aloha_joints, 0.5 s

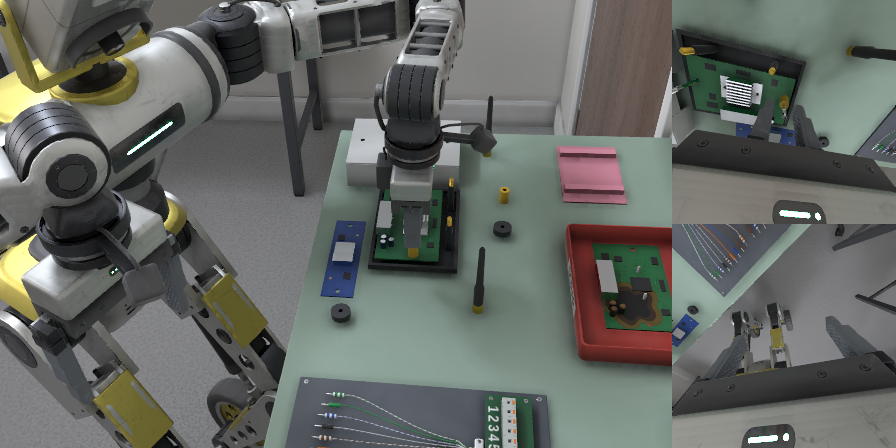R joints 131 60 -95 124 -56 103 -113, 301 -221 213, 0 0 -100, 0 -100 0, 110. L joints 89 52 -82 122 -86 96 -84, 363 182 62, 0 0 -100, 44 -90 0, 28. Torso joints 285. Base. Camera 733 -459 725, -46 60 -66, 82 56 -7
[1.555, 0.913, -1.433, 2.137, -1.509, 1.678, -1.464, 0.25, 2.281, 1.049, -1.664, 2.163, -0.977, 1.799, -1.973, 1.00, 0.285, 0.000, 0.000, 0.000]

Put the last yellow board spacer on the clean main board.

[1.575, 1.098, -1.368, 2.037, -1.472, 1.751, -1.743, 0.25, 2.281, 1.049, -1.664, 2.163, -0.977, 1.799, -1.974, 1.00, 0.285, 0.000, 0.000, 0.000]
